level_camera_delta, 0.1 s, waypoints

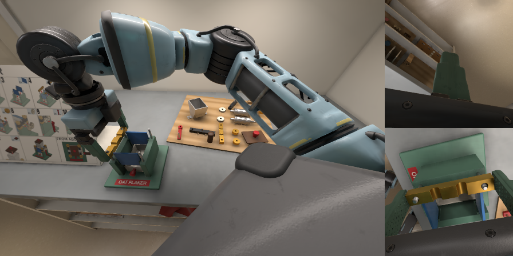R -212 266 231, 0 100 1, 4 -1 100, 104. L -433 139 -141, 0 100 0, -89 0 -45, 0. Base. Head -42 44. Camera 386, 0 69 72, 100 0 0

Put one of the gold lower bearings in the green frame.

R500521499500500501490 L500500501500500500501 B500500500 E498500
